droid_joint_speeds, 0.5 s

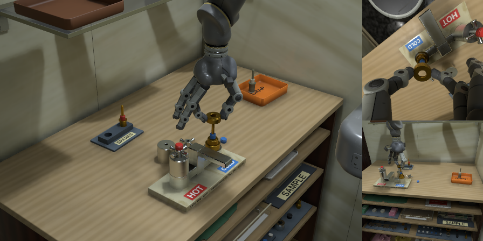R joints 16 44 7 106 -18 36 -64, 582 -92 169, 0 1 -100, 61 79 0, 33, tips 0 -30 175, 30 100 174, 0 27 177, -30 95 176. Torso joints 908. Camera -88 923 860, 53 -68 -51, -79 -61 0

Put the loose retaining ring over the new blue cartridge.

[-0.01, 0.12, -0.02, -0.03, 0.01, -0.11, 0.05, 0.88, 0.000, 0.000, 0.000, 0.000, 0.000, 0.000, 0.000, 0.000, 0.000, 0.000, 0.000, 0.000, 0.000]
